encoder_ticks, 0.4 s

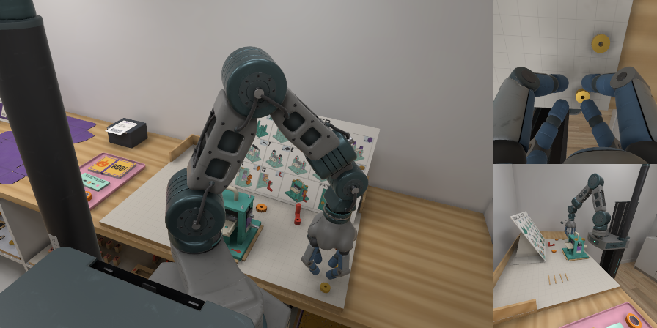R joints -46 105 15 127 -1 38 74, 337 -142 70, 1 0 -100, -67 -74 -1, 30, tips 0 -24 157, 25 0 157, 0 25 158, -25 0 158. Torso joints 579. Base. Camera -286 -153 711, 80 29 -52, 37 -93 5
1525,3244,2215,3495,2038,2480,2888,30,0,-24,157,25,0,157,0,25,158,-25,0,158,579,0,0,2048

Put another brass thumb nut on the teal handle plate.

1529,3293,2217,3489,2046,2487,2838,30,0,-24,157,25,0,157,0,24,158,-25,0,158,579,0,0,2048
